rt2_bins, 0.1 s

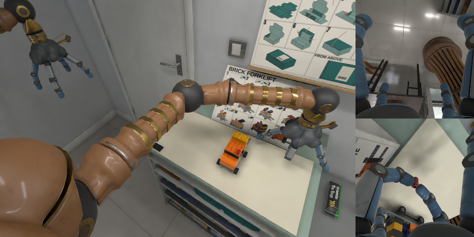R 215 -962 72, 0 0 -100, -57 82 0, 11, tips 0 -15 163, 129 0 171, 0 16 163, -131 0 169. L 745 -120 335, 0 0 -100, 0 -100 0, 195, tips 0 110 179, 110 0 179, 0 -110 179, -110 0 179. Base. Camera -73 -448 748, 69 -14 -71, -29 -95 -9

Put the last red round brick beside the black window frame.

0 131 139 145 128 128 129 255 128 128 128 128 128 128 128 128 128 128 128 128 128 128 128 128 128 128 0 128 128 128 128 128 128 128 128 128 128 128 128 128 128 128
